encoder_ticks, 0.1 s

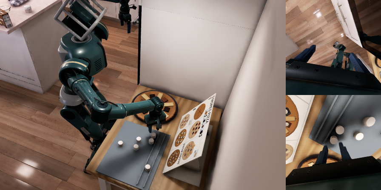R joints 100 56 -114 94 -85 74 -82, 481 -321 69, -1 0 -100, -88 -48 0, 36. L joints 47 131 -36 127 122 -87 40, 221 443 264, 1 0 -100, 52 -85 0, 110. Torso joints 408. Base. Camera 459 -1181 1176, -4 71 -70, 100 8 3
3190,2684,747,3116,1083,2892,1110,36,2579,3537,1634,3496,3431,1062,2505,110,408,0,0,2048

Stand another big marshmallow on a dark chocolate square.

3181,2693,745,3106,1080,2885,1100,36,2578,3538,1634,3496,3431,1062,2505,110,408,0,0,2048
